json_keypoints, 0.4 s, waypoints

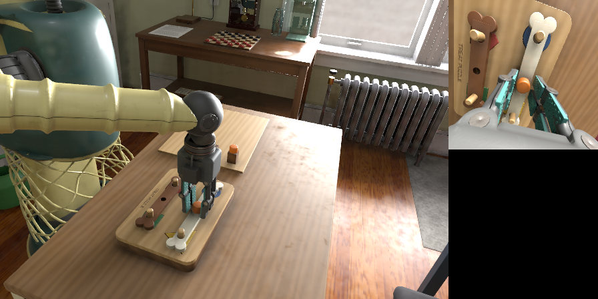R 721 -171 69, 0 -1 -100, 98 20 0, 32. Camera 1048 -632 597, -42 72 -55, 84 54 6
{"arm": {"points": [720.7, -169.9, 188.6, 695.6, -176.5, 68.5, 746.8, -166.1, 68.6]}}

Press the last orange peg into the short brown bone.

{"arm": {"points": [719.5, -166.4, 200.0, 687.6, -174.3, 79.9, 752.6, -161.0, 80.1]}}
